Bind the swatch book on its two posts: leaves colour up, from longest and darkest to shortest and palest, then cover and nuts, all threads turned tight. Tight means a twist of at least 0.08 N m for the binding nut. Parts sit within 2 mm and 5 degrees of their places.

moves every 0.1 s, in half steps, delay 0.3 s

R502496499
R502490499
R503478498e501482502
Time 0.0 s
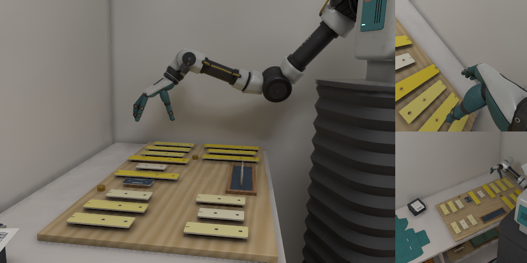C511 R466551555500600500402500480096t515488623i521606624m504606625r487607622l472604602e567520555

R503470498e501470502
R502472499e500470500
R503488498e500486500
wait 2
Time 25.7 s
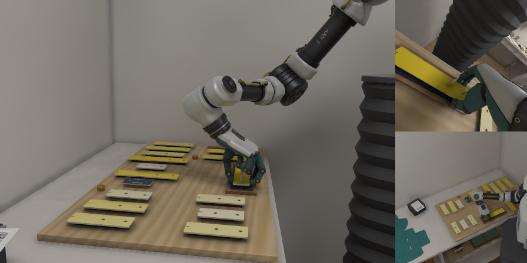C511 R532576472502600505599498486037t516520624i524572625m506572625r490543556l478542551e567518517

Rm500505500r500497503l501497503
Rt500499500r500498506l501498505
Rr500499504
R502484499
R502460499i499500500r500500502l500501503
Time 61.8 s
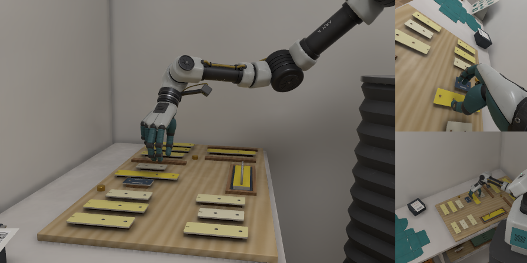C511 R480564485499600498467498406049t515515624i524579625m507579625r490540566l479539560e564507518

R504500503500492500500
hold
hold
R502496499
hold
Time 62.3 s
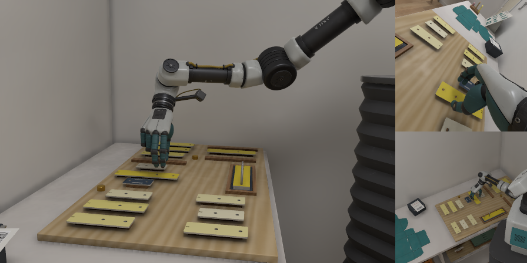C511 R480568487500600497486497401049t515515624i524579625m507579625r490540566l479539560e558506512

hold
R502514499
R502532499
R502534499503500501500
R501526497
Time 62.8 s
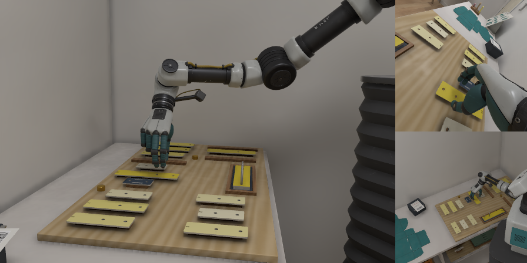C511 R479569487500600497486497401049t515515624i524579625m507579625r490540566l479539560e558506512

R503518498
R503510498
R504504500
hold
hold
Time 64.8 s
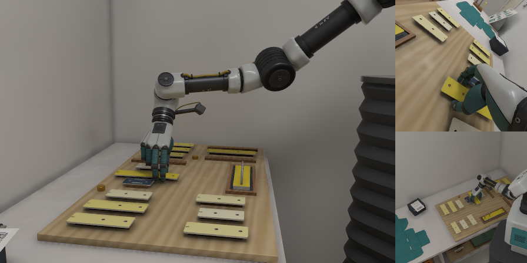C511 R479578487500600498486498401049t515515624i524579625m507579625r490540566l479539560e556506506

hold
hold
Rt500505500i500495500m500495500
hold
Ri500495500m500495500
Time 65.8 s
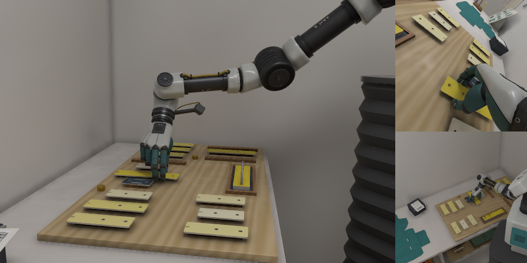C511 R479578487500600498486498401040t515519625i524574625m507574625r490540566l479539560e555506506

Rt502524494i499490498m499490497l501500497
Ri499488498m500488497r500500497l501501497
R502492499r500500497
R503476498500502500500l500500498
R505456497500506500500r500500497l500500498
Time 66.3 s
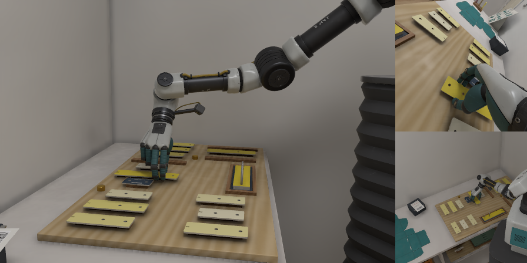C511 R479578487500600498486498401037t515521624i524573625m506573625r490540564l479539557e555506506

R515450494500516500500
R521448488500528500500r500501497l500501498
R529450482500536500500
R532454480500540500500
R537462479500542500500r500501498l500501499
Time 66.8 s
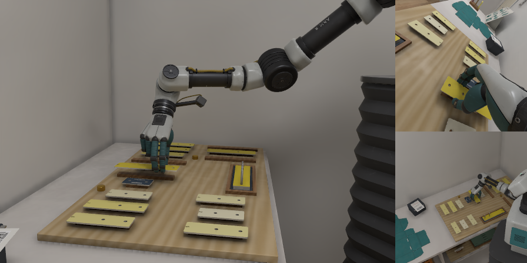C511 R480571486500600499480499402036t515521624i524572625m506572625r490540560l479540554e560507512

R538472479500542500500
R539482480498544501500
R542490481498546501500r499501499l500501499
R546494484500546500500
R549498484499548498500
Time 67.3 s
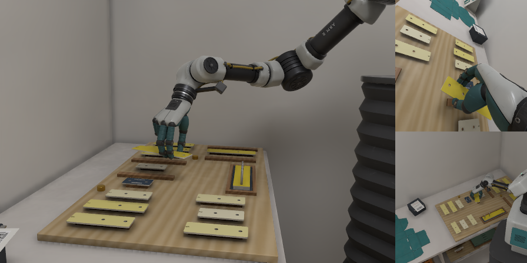C511 R488561481499600500446499416036t515521624i524572625m506572625r490542557l478541552e575508530

R554500486499552498500
R559498487500558500500
R563498490501560502500
R564498492501562502500
R558498493500556500500
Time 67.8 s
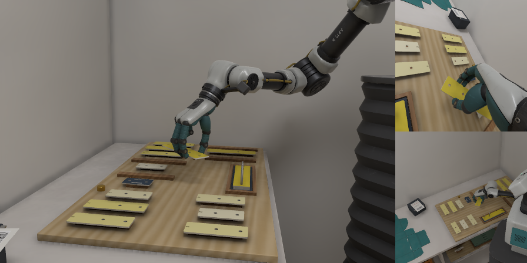C511 R501560477499600499415499448036t515521624i524572625m506572625r490543556l478542551e590513533

R552498494500548500500
R539500496502538499500
R529500495502528499500
R519498496502518499500
R510498497502510499500
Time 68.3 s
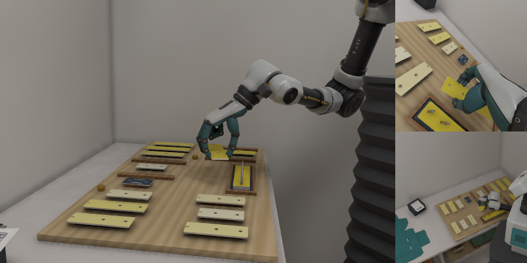C511 R516559476497600499400497494036t515521624i524572625m506572625r490543556l478542551e611527517

hold
R501498497
hold
hold
hold
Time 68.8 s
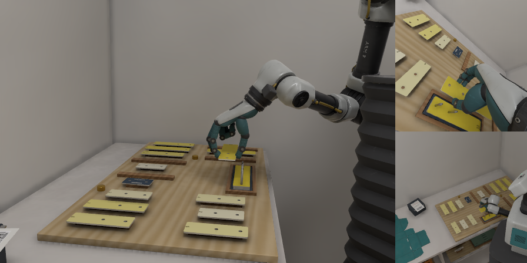C511 R522560475498600501401498514036t515521624i524572625m506572625r490543556l478542551e617531508

hold
R498500497
hold
R498500497
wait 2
R503498498
R521500500
R538502502502500499500
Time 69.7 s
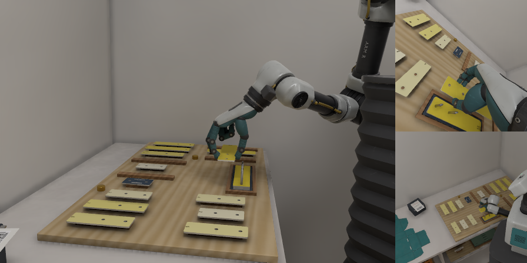C511 R522560475498600501401498514036t515521624i524572625m506572625r490543556l478542551e616531507

R542504502
R536508503504500500500
R526510501
R513510499
R503510498
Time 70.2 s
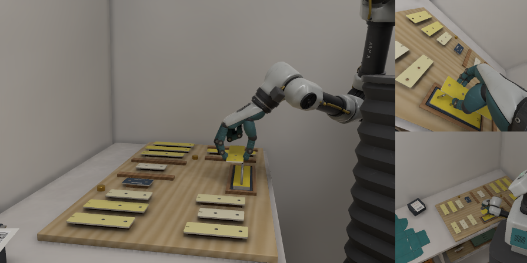C511 R528561476498600501401498514036t515521624i524572625m506572625r490543556l478542551e623531507

R501510497
R501506497
R499502498
hold
hold
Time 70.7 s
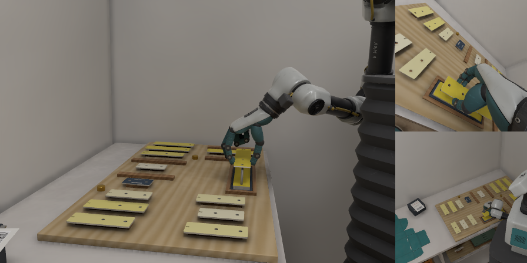C511 R532564476498600503401498514036t515521624i524572625m506572625r490543556l478542551e628530506

hold
R501500497
R501502497
R501504497
R501504497
R501504497
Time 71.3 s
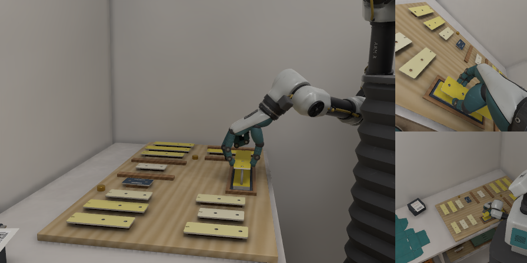C511 R532565476498600503401498514036t515521624i524572625m506572625r490543556l478542551e628530506

R501504497
hold
R499502498
R498504497
R500504496
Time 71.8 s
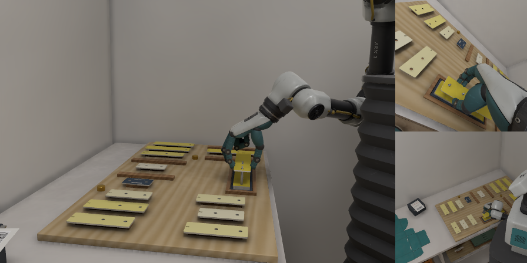C511 R532567476498600503401498514036t515521624i524572625m506572625r490543556l478542551e629530505

R501504497
R501508497
R499510498
R499508498
R499508498
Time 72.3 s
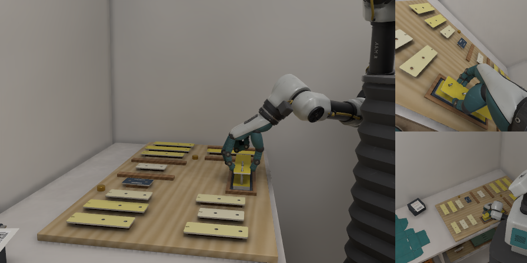C511 R532568476498600503401498514036t515521624i524572625m506572625r490543556l478542551e629530505

R501508497
R501508497
R501508497
R501508497
R499508498
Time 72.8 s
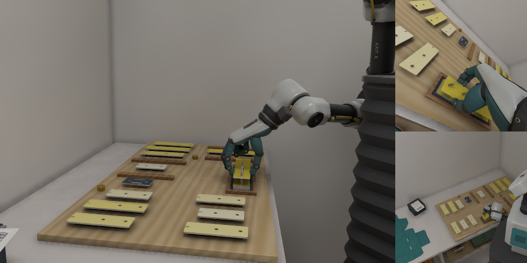C511 R532571476498600503401498514036t515521624i524572625m506572625r490543556l478542551e630530505

R499508498
R499508498
R501508497
R501508497
hold
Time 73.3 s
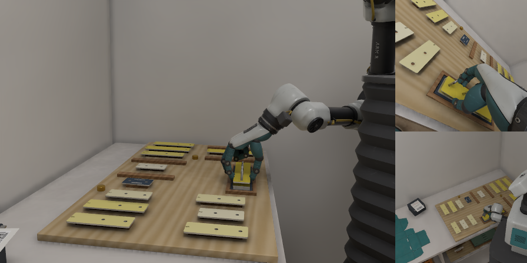C511 R532574476498600503401498514036t515521624i524572625m506572625r490543556l478542551e630530505

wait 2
Rt501511498i499494499m500494498
Rt500501500i500499500m500499500
Rt500498500i500502500m500502500
Rt500496500i500504500m500504500
Rt500495500i500506500m500506500r500499502l500499501
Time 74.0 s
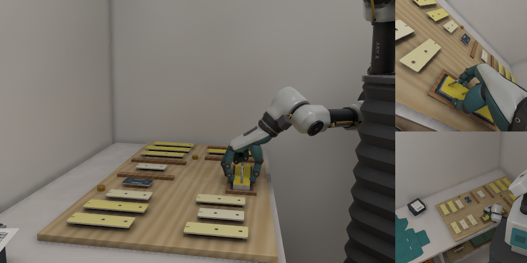C511 R532576476498600503401498514037t515521624i524573625m506573625r490543556l478542551e630530504

Rr501497503l501498505
Rt500498500i500502500r500498506l500499503
Rr500499504l501498505
R499484498r500500503l501499504
R499462498r500500502
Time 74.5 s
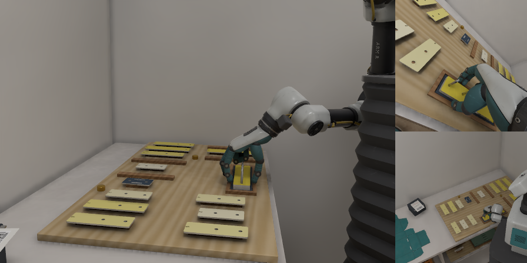C511 R532576476498600503401498514048t515515624i524578626m507579626r490541558l478541552e630530504

R497440504500504500500m500499500r500500502
R495424516500512500500r500500502l500500502
R492432539500526500500r500500502
R484460571500546500500r500500502
R482482586500556500500
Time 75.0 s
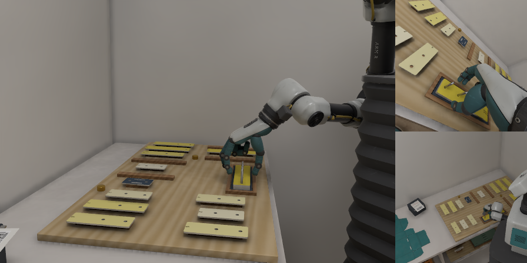C511 R532569477498600503401498515049t515515624i524579626m507579626r490540563l479539558e629530506

R482494579502554499500
R486498561502544499500
R489498543502532499500
R493496529502522499500
R495496516500514500500
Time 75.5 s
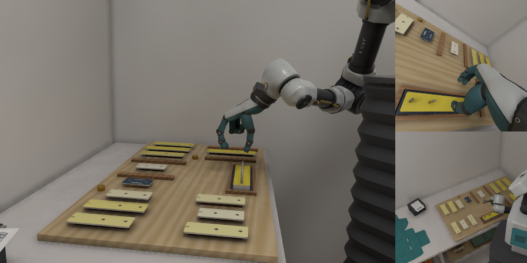C511 R528559495499600503415498553049t515515624i524579626m507578626r490540566l478539560e617523524

R498498505500506500500
hold
R499498498
R499498498
hold
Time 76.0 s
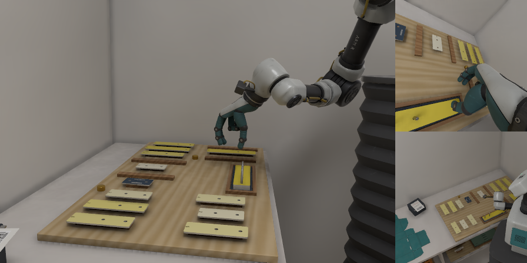C511 R527559503500600503427498568049t515515624i524579626m507578626r490540566l479539560e611519530

B498501495
B491506481
B483512464
B478515455
B480513458
B486509472
